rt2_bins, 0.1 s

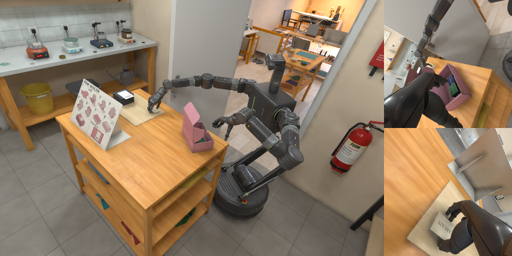R 734 -392 873, 15 -19 -97, 85 52 2, 55, tips 15 11 124, 23 86 125, 6 74 125, -10 40 66, -21 39 60. L 440 141 1022, 26 -2 -97, -1 100 -2, 96, tips 15 12 123, 21 -105 124, 4 -106 125, -12 -107 122, -28 -103 103. Base. Camera 1031 1009 1807, -33 -73 -60, -94 33 11

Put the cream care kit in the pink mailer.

0 128 128 128 128 128 128 120 128 130 128 128 129 128 128 128 128 128 128 128 128 128 128 128 128 128 128 128 128 1 128 128 128 128 128 128 128 128 128 128 128 128 128 128 128 128 128 128
